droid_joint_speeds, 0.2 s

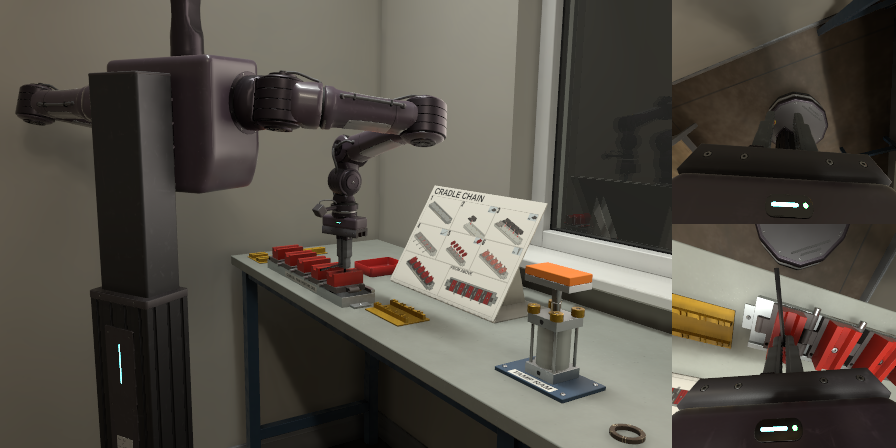R joints 80 53 -102 117 -75 -14 163, 378 -198 97, 0 0 -100, 17 99 0, 4. L joints 80 97 -96 132 -77 -10 -22, 285 369 141, -1 0 -100, 57 -82 -1, 26. Torso joints 791. Base. Camera -977 -970 471, 85 50 -17, 51 -86 0

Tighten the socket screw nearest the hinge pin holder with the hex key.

[0.18, -0.03, -0.18, 0.01, 0.06, 0.08, -1.30, 1.00, 0.00, 0.00, 0.00, -0.01, 0.00, 0.00, 0.00, 0.77, 0.000, 0.000, 0.000, 0.00]
